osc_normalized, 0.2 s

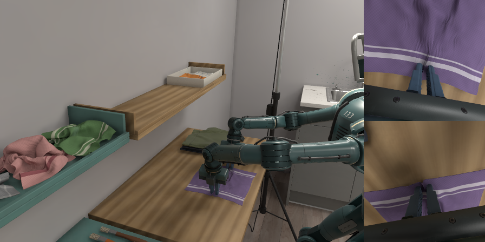R 562 -58 816, 0 27 -96, -100 1 0, 10. L 560 178 816, 0 -27 -96, -100 0 0, 11. Base. Camera 243 1227 1509, 38 -86 -33, -91 -41 1

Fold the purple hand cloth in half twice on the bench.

[0.000, 0.005, -0.006, 0.005, -0.007, 0.001, 0.90, -0.002, -0.005, 0.000, 0.010, -0.008, 0.000, 0.90, 0.000, 0.000, 0.000]
